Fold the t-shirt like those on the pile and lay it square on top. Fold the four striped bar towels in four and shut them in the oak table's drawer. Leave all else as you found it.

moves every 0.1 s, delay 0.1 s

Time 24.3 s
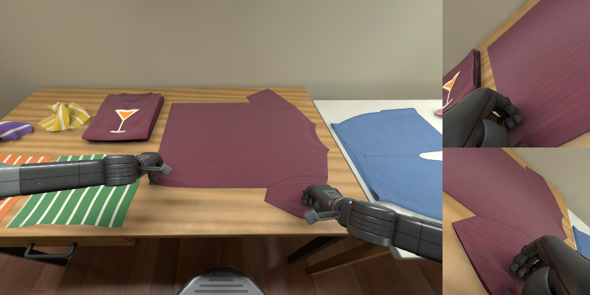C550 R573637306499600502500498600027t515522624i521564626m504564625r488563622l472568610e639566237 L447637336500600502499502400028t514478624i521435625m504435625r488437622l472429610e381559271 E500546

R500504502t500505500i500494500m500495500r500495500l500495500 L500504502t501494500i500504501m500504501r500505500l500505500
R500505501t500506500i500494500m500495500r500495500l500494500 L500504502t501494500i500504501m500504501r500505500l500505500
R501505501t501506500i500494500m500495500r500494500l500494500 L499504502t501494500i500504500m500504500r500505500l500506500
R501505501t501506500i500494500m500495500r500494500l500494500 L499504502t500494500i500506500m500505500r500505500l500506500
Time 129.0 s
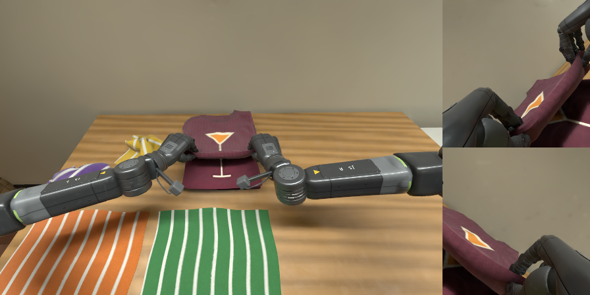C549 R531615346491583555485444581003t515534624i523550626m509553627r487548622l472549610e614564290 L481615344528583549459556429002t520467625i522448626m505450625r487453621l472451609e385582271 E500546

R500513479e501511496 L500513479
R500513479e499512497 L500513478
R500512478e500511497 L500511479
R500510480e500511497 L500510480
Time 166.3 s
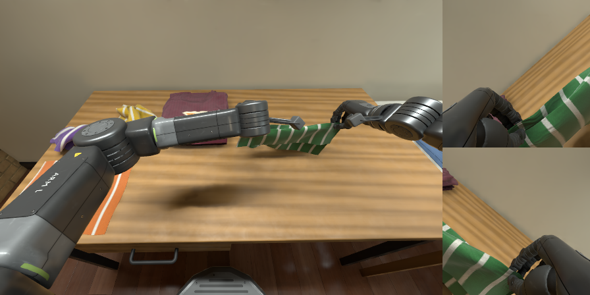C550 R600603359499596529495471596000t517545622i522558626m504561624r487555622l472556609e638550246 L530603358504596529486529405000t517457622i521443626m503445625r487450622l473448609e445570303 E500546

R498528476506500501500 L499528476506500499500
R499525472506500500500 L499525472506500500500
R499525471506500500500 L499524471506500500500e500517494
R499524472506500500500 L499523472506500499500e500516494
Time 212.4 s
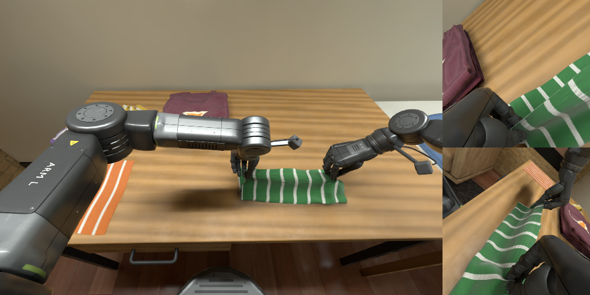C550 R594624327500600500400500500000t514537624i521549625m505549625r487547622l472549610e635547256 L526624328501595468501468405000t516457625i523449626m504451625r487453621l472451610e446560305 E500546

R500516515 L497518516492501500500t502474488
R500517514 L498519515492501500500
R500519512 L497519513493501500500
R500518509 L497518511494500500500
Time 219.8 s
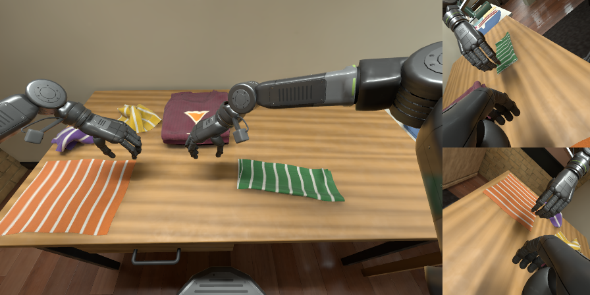C550 R493607335500600500400500499053t515513624i521581625m504581625r487582621l473583609e581531301 L428607335500600499400500500054t515487624i521419625m504419625r487418622l473416609e375557262 E500546

B507540501
B508546501
B509552500
B511556501
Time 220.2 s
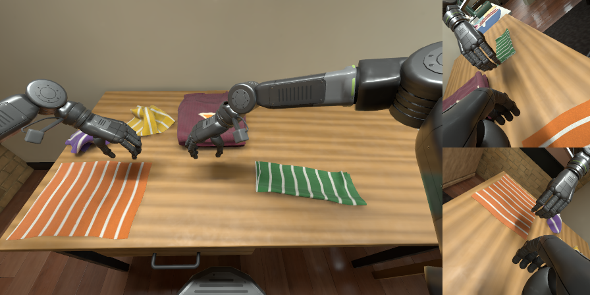C550 R493607335500600500400500499053t515513624i521581625m504581625r487582621l473583609e582531300 L428607335500600499400500500054t515487624i521419625m504419625r487418622l473416609e376557262 E500546

B511558501
B511560501
B511561501
B511560501
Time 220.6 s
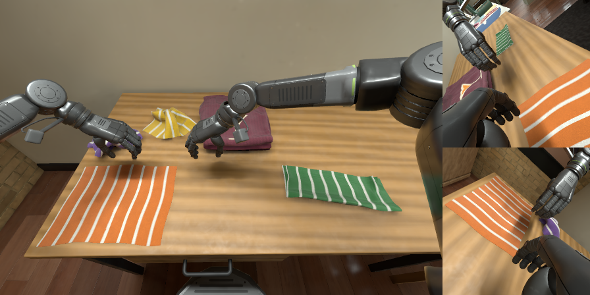C550 R493607335501600500400501499053t515513624i521581625m504581625r487582621l473583609e583531300 L428608334501600499400501500054t515487624i521419625m504419625r487418622l473416609e377557261 E500546

B510557501
B509553501
B509547501
B508542500
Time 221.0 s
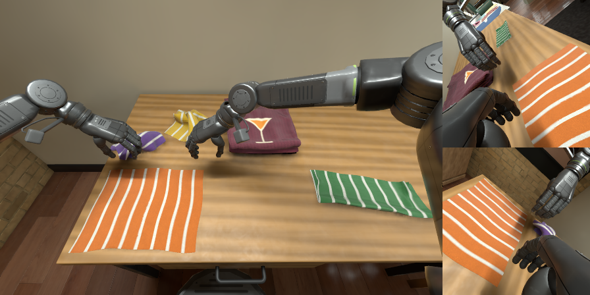C550 R494607335501600500400501500053t515513624i521581625m504581625r487582621l473583609e584531300 L429608334501600499400501500054t515487624i521419625m504419625r487418622l473416609e377557262 E500546

B506534500
B504526500
B503517501
B502508500
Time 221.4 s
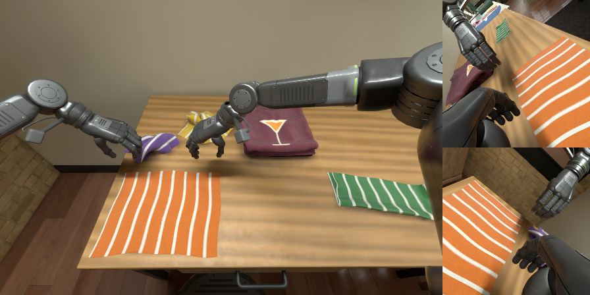C550 R494607335501600500400501500053t515513624i521581625m504581625r487582621l473583609e585531300 L429608334501600499400501500054t515487624i521419625m504419625r487418622l473416609e378557261 E500546

L502500498
hold
hold
hold
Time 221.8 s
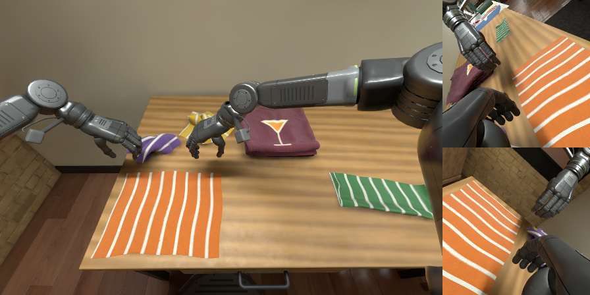C550 R494607335500600500400500500053t515513624i521581625m504581625r487582621l473583609e583531300 L429607334500600499400500500054t515487624i521419625m504419625r487418622l473416609e376557261 E500546

hold
hold
hold
hold
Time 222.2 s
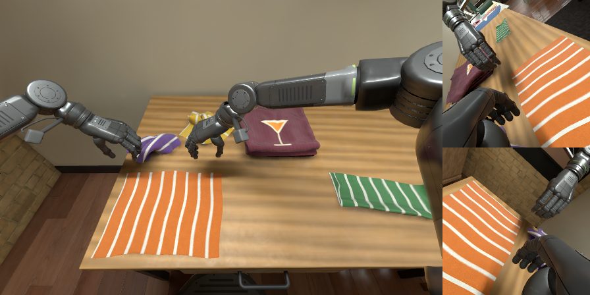C550 R493607335501600500400501499053t515513624i521581625m504581625r487582621l473583609e583531300 L428608334501600499400501500054t515487624i521419625m504419625r487418622l473416609e377557261 E500546

hold
hold
R501508496 L501508497
R501516495 L502516496
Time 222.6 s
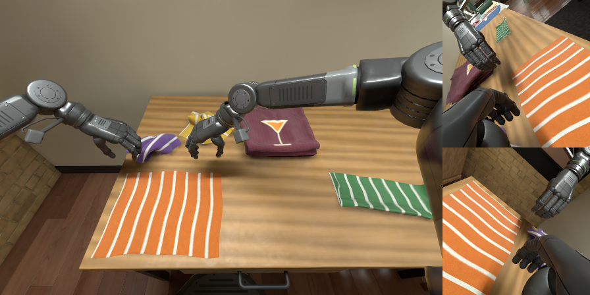C550 R493608335500600500400500499053t515513624i521581625m504581625r487582621l473583609e583532300 L428608334501600500400501500054t515487624i521419625m504419625r487418622l473416609e377558261 E500546

R502526494500501500500 L502525495
R502531494 L501530496501501501500
R502536494e492533507 L501535497
R501535496e489533507 L501535497
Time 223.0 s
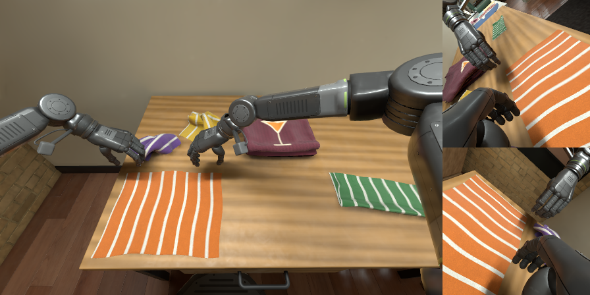C550 R494620333500600500400500500053t515513624i521581625m504581625r487582621l473583609e583538302 L429620333500600500400500500054t515487624i521419625m504419625r487418622l473416609e377561261 E500546

R500531497e489532506 L501531497
R501528497e490531505 L501527498
R501521497 L501521498
R501514498 L501515498
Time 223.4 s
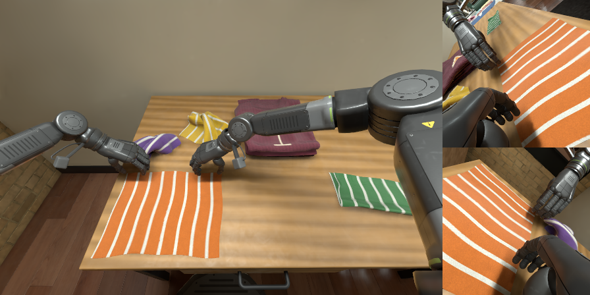C550 R494631333500600500400500500053t515513624i521581625m504581625r487582621l473583609e581544303 L429631333500600500400500500054t515487624i521419625m504419625r487418622l473416609e378565262 E500546

R500507498 L501507498
R500503498 L501503498
hold
hold
hold
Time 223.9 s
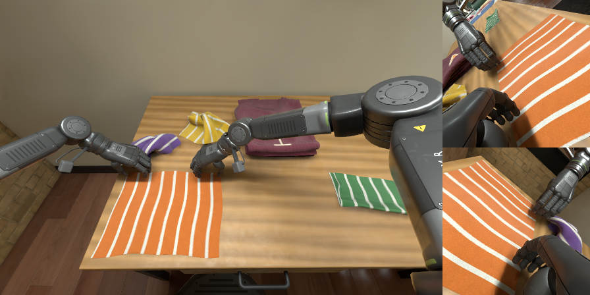C550 R494633333500600500400500500053t515513624i521581625m504581625r487582621l473583609e580546303 L429633333500600500400500500054t515487624i521419625m504419625r487418622l473416609e378566262 E500546

hold
hold
R501499498 L502499499
hold
hold
R500500498
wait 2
R500506498 L500507498
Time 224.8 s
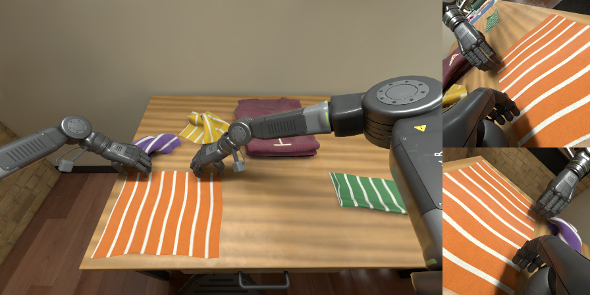C550 R494633333500600500400500500053t515513624i521581625m504581625r487582621l473583609e580545303 L429633333500600500400500500054t515487624i521419625m504419625r487418622l473416609e378566262 E500546

R500512498501501501500 L499513498
R500514498 L499515498
R501510499 L500511499
R501506498 L501506498
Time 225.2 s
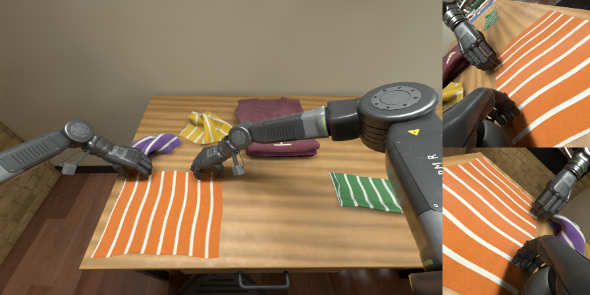C550 R494637333499600500400499501054t515512624i521581625m504581625r487582621l473583609e580549303 L429637333500600500400500500053t515487624i521419625m504419625r487418622l473416609e379568263 E500546

hold
L500504498
Li500500501
Lt500499501
R500503498t500506500i500495500m500495500r500495500l500496500 L501504498t500495501i500505501m500504501r500505500l500504500
R499504498 L502505498t500495500i500505500
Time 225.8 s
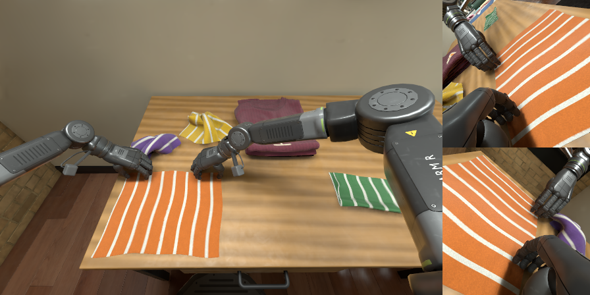C550 R494637334500600501400500501053t515513624i521581625m504581625r487582621l473583609e579549304 L429637334500600500400500500053t515487624i521419626m504419625r487418622l473416609e379568263 E500546

R498504498500500500500i500495500r500495500l500496500 L503505498m500505500r500505500l500504500
R497504497i500495500m500495500r500495500l500496500 L503506498t500495500i500506500m500505500r500506500l500504500
R496504497t500505500i500495500m500495500r500495500l500496500 L503505498t500496500i500506500m500505500r500506500l500504500
R497504497t500501500i500495500m500495500l500496500 L503505498t500496500i500506500m500505500r500506500l500504500
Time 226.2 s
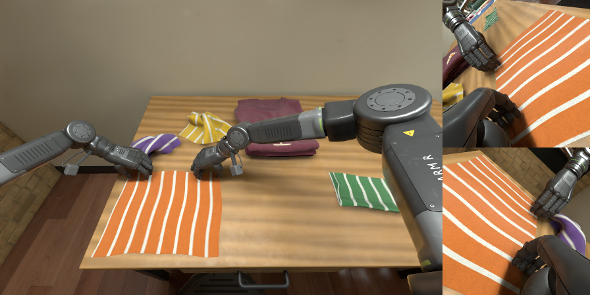C550 R492637334500600500400500501046t515515624i521576625m504575625r487575621l473578609e578549304 L430637334500600500400500500045t515484625i521424626m504424625r487425622l473422609e379568264 E500546

R497504497i500495500m500495500r500496500l500496500 L503506498t500495500i500507500m500505500r500506500l500504500
R497504497i500495500m500495500r500496500l500496500 L503506498t500495500i500506500m500505500r500506500l500504500
R497504497t500501500i500495500m500495500r500496500l500496500 L503506498t500495500i500507500m500505500r500506500l500504500
R498504497i500495500m500495500r500496500l500496500 L503506498t501494500i500507500m500505500r500506500l500505500
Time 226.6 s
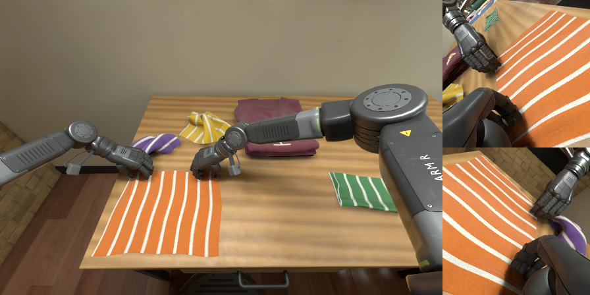C550 R491637334500600500400500501042t515513624i521570625m504569625r487570621l473573609e577550305 L431637334501600500400501500036t514481625i521429626m504430625r487433622l472427609e379568264 E500546

R498504497i500495500m500495500r500496500l500495500 L503506498t501494500i500507500m500505500r500506500l500505500
R497504497i500495500m500495500r500496500l500495500 L502506497t501494500i499508499m500505500r500506500l500505500
R497504497i500494500m500495500r500496500l500495500 L502506497t500494500i499508499m500505500r500506499l500505500
R497504497i500494500m500495500r500496500l500495500 L502506497t500494500i499508499m500505500r500506499l500505500
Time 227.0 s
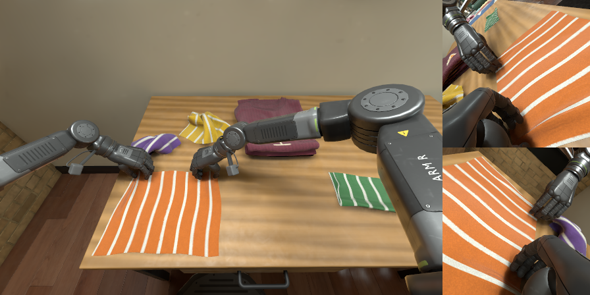C550 R490637334499600500400499501037t514512624i521565626m504563625r487565621l472567609e576550305 L432637334501600500400501500025t515476625i521435626m504436625r487440622l472433609e380569265 E500546

R498504497i500494500m500495500r500496500l500494500 L503506498t500493500i500502500m500505500r500506500l500506500
R498504497i500494500m500495500r500496500l500494500 L503506498t501493500m500505500r500505500l500506500e511504516
R498504497i500494500m500495500r500496500l500494500 L503506497t501493500m500505500r500505500l500506500
R498504497i500494500m500495500r500496500l500494500 L503506497t501497500m500505500r500506500l500506500
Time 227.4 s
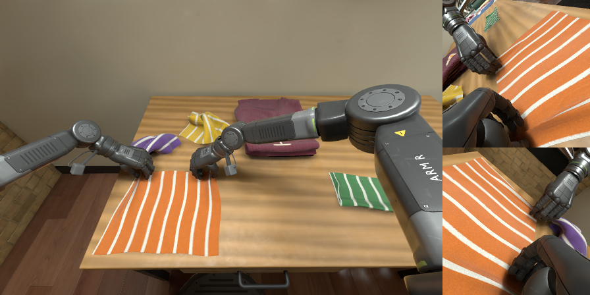C550 R488637334499600500400499501030t515513624i521558626m504557625r487560621l472560609e575550305 L434637334500600501400500500016t514471625i521438626m504441626r487447622l472440609e380568265 E500546

R499504497i500494500m500495500r500496500l500494500 L503506497t501498499m500506500r500505500l500506500
Ri500493499m500495500r500496500l500494500 Lm500506500l500506500
Ri500493499m500495500r500496500l500494500 Lt501493498i500502499m500501499r500496500l500502500
Ri500493498m500494500r500495500 Lt501484496i500506498m500502498l501499500
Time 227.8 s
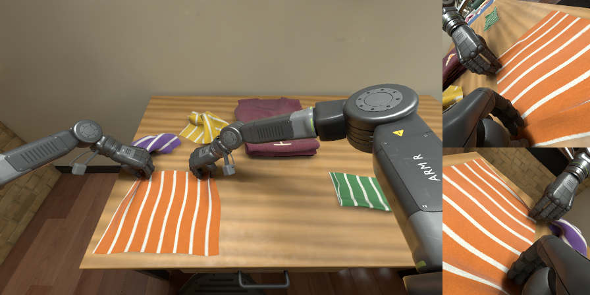C550 R488637334499600500400499501023t515514624i521552626m504552626r487555621l472553610e575550305 L435637334500600501400500500014t515471625i521439626m504446626r487452622l472447610e380568265 E500546

Rt501513499i500495498m500498499r500492500 Lt502475492i499510496m500504497
Rt502523496i499493497m501496497 Lt503471489i499513496m500507497
Rt503532493i499489495m501494496
Rt502527493i499489495m501493497
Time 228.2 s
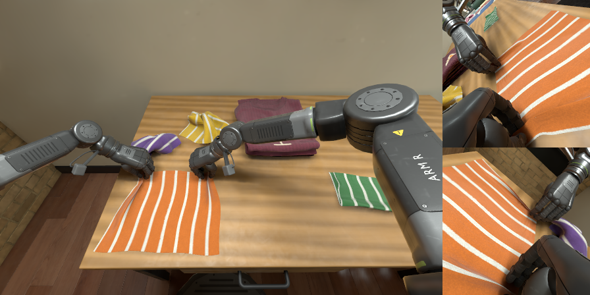C550 R488637334500600500400500501004t515527623i520544623m504548624r487547622l472550610e575550305 L434637334500600501400500500000t515460623i520445624m504446624r487448622l473445610e380568265 E500546

Rt502520494m500494498
Rt502520494i498489495m500495499 Lm501505498r500501500l500501500
Rt502520493
Rt502521493 Li500509496
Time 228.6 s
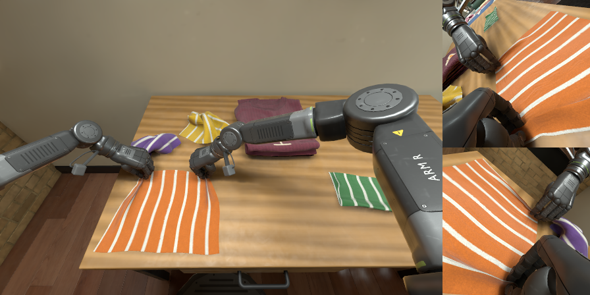C550 R488637334500600500400500501000t515532623i519545624m504543623r487547621l472550610e575550305 L434637334500600500400500500000t515460622i520445624m504447624r487448622l473446610e380568265 E500546

Ri500488494 Lt502479491
Rt503524491i500487493 Lt503477490i500510496m500506498
L501503497
R500501497t503524491i499486493 Li499511496
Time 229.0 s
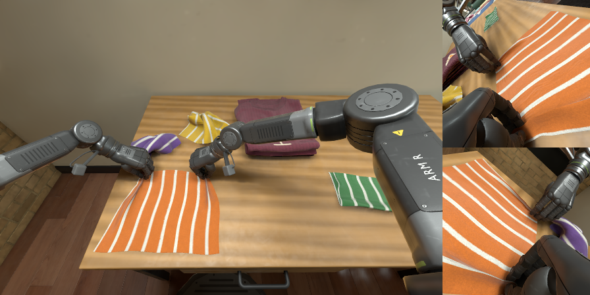C550 R488637334500600500400500501000t515533623i520546624m503543624r487547621l472550610e575550305 L434637334500600500400500500000t516459623i521444624m504447624r487448622l473446610e380568265 E500546

L501502498i499512495r500501500l500501500
R500500497e494513501 Lt502477489m501506497
hold
L500501497
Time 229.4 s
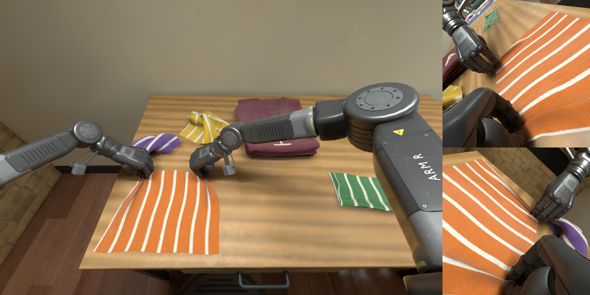C550 R488637334500600500400500501000t516533623i520546624m503543624r487547621l472550610e574549305 L434637334500600500400500500000t516459623i521444624m504447624r487449622l473447610e380568265 E500546

R500499497
hold
L501501498
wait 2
R501493498 L501494498
R501485497 L501486498
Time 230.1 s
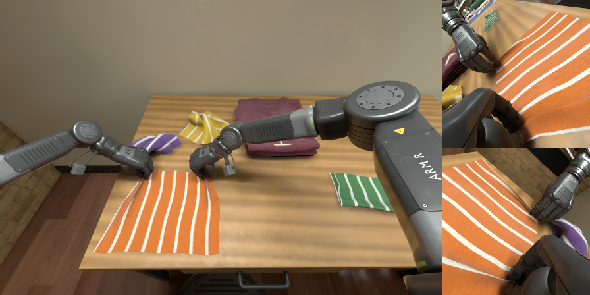C550 R488637333499600500400499501000t516533623i520546624m503543624r487547621l472550610e575548304 L434637333500600500400500500000t516458623i521444624m504448624r487449622l473447610e380567264 E500546

R501475497 L501476498
R501471495 L501471497
R501468495e501492499 L501467496
R501468494e500491499 L500467495
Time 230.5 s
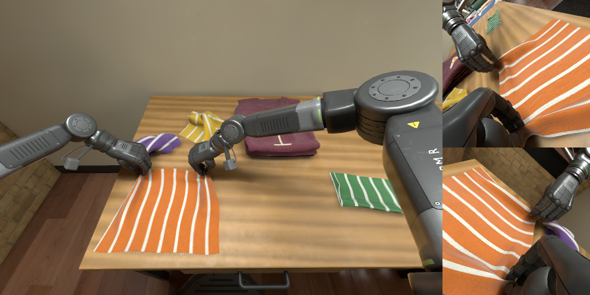C550 R488627332499600500400499501000t516534623i520546624m503543624r487547621l472550610e577540303 L434627333500600500400500500000t516458623i521444624m504448624r487449622l473447610e378563263 E500546

R501468495 L499468494
R502468494 L499469494
R502467496 L499468496
R502468497 L500467498500501500500
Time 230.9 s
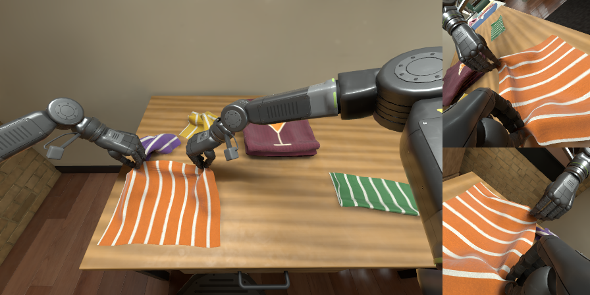C550 R489614331499600500400499501000t516534623i520546624m503543624r487547621l472550610e580532301 L434614331500600500400500500000t516458623i521444624m504448624r487449622l473447610e377559261 E500546

R501468498e498497500 L500467499e509492518
R502468499e497497500 L500468500e509491518
R501467501e498499500 L500468501
R502467501e497500501 L500468501
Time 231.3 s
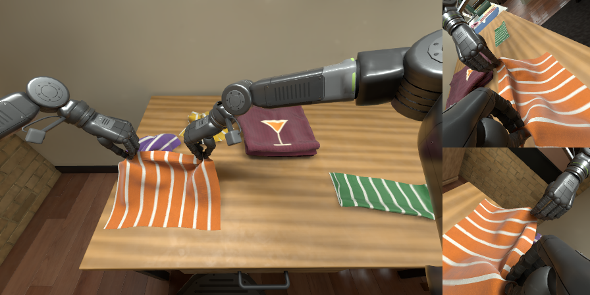C550 R489601331500600500400500501000t516534623i520546624m503543624r487547621l472550610e581525299 L433601332500600500400500501000t516458623i521444624m504448624r487449622l473447610e376555261 E500546

R502468502 L500468502
R501468503 L500467503
R501470503 L501469503
R501469505 L502469505
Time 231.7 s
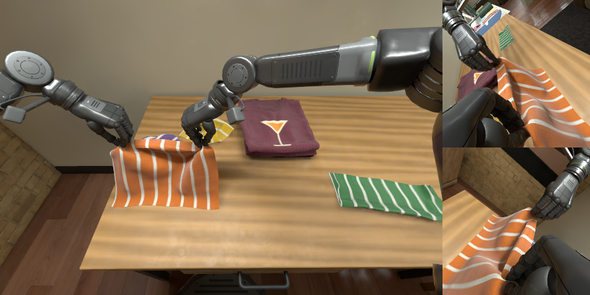C550 R489588333499600500400499501000t516534623i520547624m503543624r487547621l472550610e582521297 L433589334500600500400500501000t516458623i521444624m504448624r487449622l473447610e377551264 E500546

R501469506e489503504 L501469507
R502471508e487502504 L501470508
R501473508 L501473508
R501477508 L502476508
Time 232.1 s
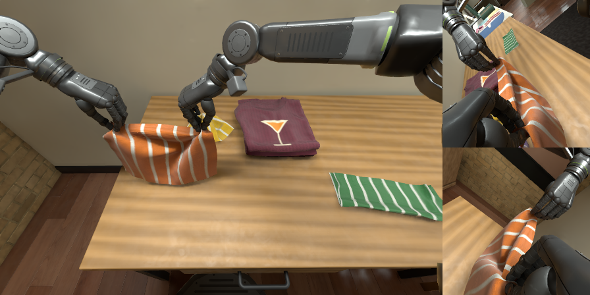C550 R489576337499600500400499501000t516534623i520547624m503543624r487547621l472550610e581517296 L433576337500600500400500501000t516458623i521444624m504448624r487449622l473447610e380547268 E500546

R501482506 L502482507
R501488504 L502488505
R501494501 L501494501
R501498499
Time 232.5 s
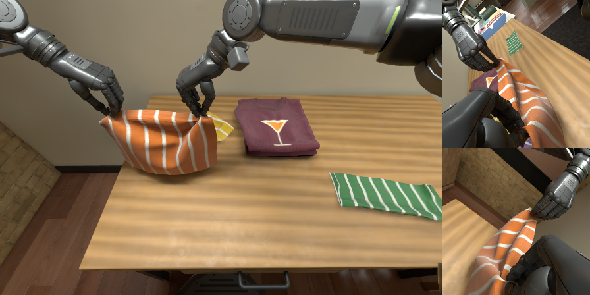C550 R489569340499600500400499501000t516534623i520547624m503543624r487547621l472550610e580516296 L433569340500600500400500501000t516458623i521444624m504448624r487449622l473447610e382545271 E500546

hold
hold
hold
hold
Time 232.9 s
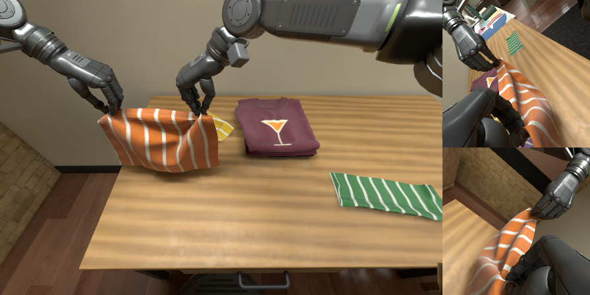C550 R489569340500600500400500501000t516534623i520547624m503543624r487547621l472550610e580516296 L433569340500600500400500501000t516458623i521444624m504448624r487449622l473447610e382545271 E500546

hold
R502501498
hold
hold
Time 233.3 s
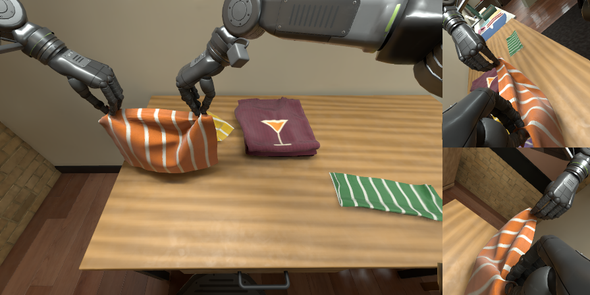C550 R489569340500600500400500501000t516534623i520547624m503543624r487547621l472550610e580516296 L433569340500600500400500501000t516458623i521444624m504448624r487449622l473447610e382545271 E500546

hold
hold
hold
hold
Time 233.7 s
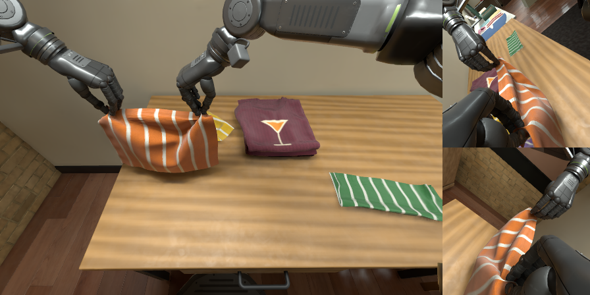C550 R489569340500600500400500501000t516534623i520547624m503543624r487547621l472550610e580516296 L433569340500600500400500501000t516458623i521444624m504448624r487449622l473447610e382545271 E500546

hold
hold
hold
hold
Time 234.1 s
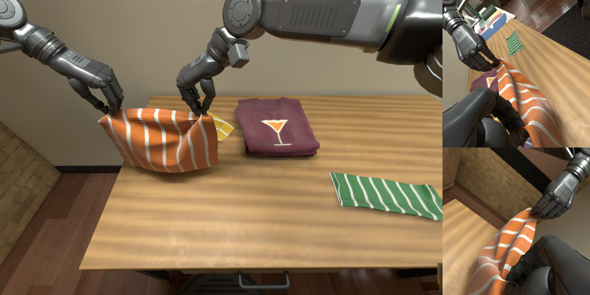C550 R489569340500600500400500501000t516534623i520547624m503543624r487547621l472550610e580516296 L433569340500600500400500501000t516458623i521444624m504448624r487449622l473447610e382545271 E500546

hold
hold
hold
hold
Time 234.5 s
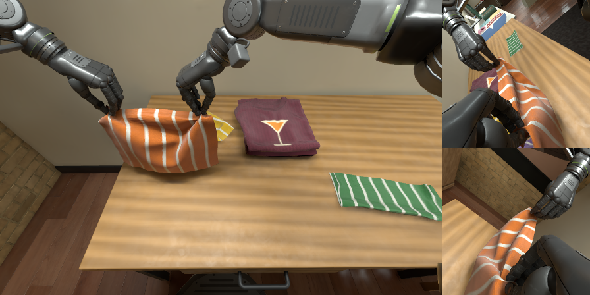C550 R489569340500600500400500501000t516534623i520547624m503543624r487547621l472550610e580516296 L433569340500600500400500501000t516458623i521444624m504448624r487449622l473447610e382545271 E500546

hold
hold
R501506499 L501506500
R502513500 L500513501
R502520500e489519511 L500520500
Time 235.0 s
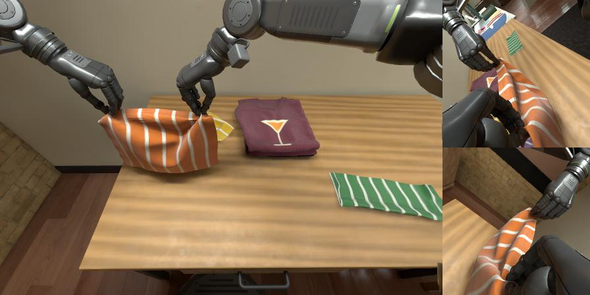C550 R489570340499600500400499501000t516534623i520547624m503543624r487547621l472550610e580517296 L433570340500600500400500501000t516458623i521444624m504448624r487449622l473447610e382546272 E500546

R502523498 L501522498
R501523492 L501522492
R501522485 L501521486
R501519480 L500519480e499508498
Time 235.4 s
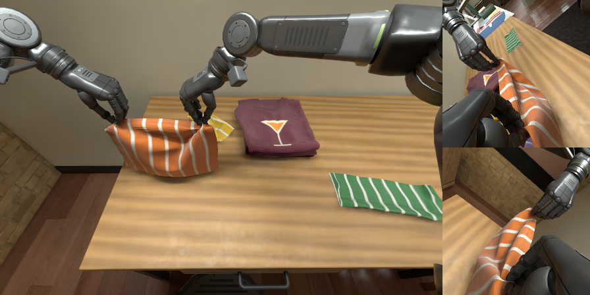C550 R490579339500600500400500501000t516534623i520547624m503543624r487547621l472550610e581520297 L433579339500600500400500501000t516458623i521444624m504448624r487449622l473447610e380550268 E500546

R501518477 L501518477e498506497
R501516476e498509504 L501516476
R501515476e497508504 L501515477
R501514477e497510505 L501514477
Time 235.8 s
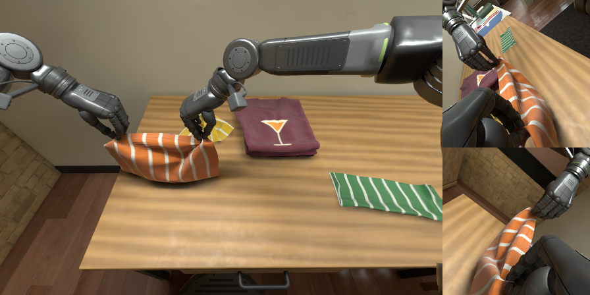C550 R490586331500600500400500501000t516534623i520547624m503543624r487547621l472550610e583519296 L433586331500600500400500501000t516458623i521444624m504448624r487449622l473447610e376551261 E500546

R501516476e498511505 L501516476
R501515476e497510505 L501514477
R501516476e496509505 L500515477
R500516477 L500516478
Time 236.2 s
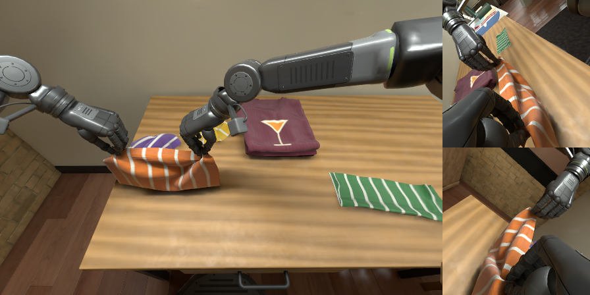C550 R490592322499600500400499501000t516534623i520547624m503543624r487547621l472550610e584517295 L433592322500600500400500501000t516458623i521444624m504448624r487449622l473447610e372552253 E500546

R500517478 L500517478
R500517478 L501518478
R500518478500500500500 L501518479
R500518478 L501518479
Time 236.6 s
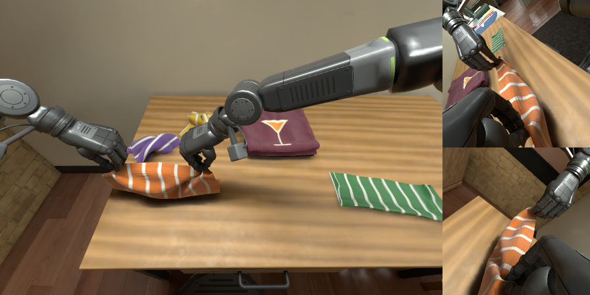C550 R490598314499600500400499501000t516534623i520547624m503543624r487547621l472550610e582515295 L433599314500600500400500501000t516458623i521444624m504448624r487449622l473447610e370553246 E500546

R500518478e491509507 L500518479
R500518477e488506506 L500518479
R498518476e486505506 L500518479
R498520476e485508507 L500518479
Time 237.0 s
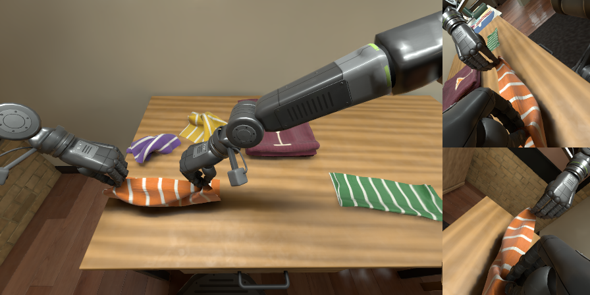C550 R490606306500600500400500501000t516534623i520547624m503543624r487547621l472550610e575510294 L433606307500600500400500501000t516458623i521444624m504448624r487449622l473447610e368553239 E500546

R498519476500499500500e485510508 L500517479
R498518476e484510508 L501517481
R498516478 L501515483
R498513481 L501511487
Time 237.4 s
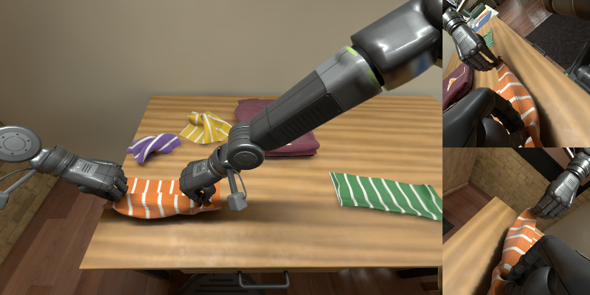C550 R490613299500600499400500501000t516534623i520547624m503543624r487547621l472550610e562503291 L433613300500600500400500501000t516458623i521444624m504448624r487449622l473447610e368552234 E500546

R498510484 L500508491
R498506487 L501505495
L501502497
hold
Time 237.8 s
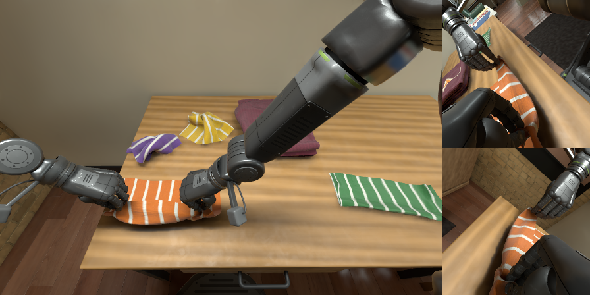C550 R490615296500600500400500501000t516534623i520547624m503543624r487547621l472550610e554500289 L433615297500600500400500501000t516458623i521444624m504448624r487449622l473447610e368552233 E500546

hold
hold
R496502498 L499501504
R495502504 L499502510
